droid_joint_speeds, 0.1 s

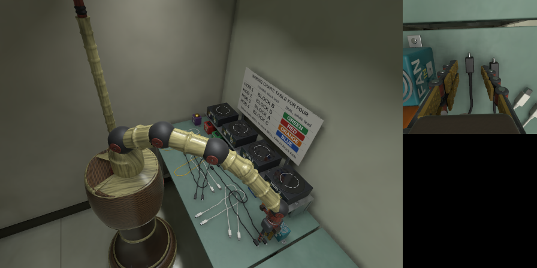R joints 34 65 19 50 -3 45 49, 668 -437 32, 0 -4 -100, -99 -15 1, 43. Torso joints 377. Base. Camera 124 -779 1164, 27 71 -65, 95 -30 7

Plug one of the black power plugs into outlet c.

[0.00, 0.05, 0.01, -0.03, 0.00, -0.03, 0.00, 0.77, 0.000, 0.000, 0.000, 0.00]
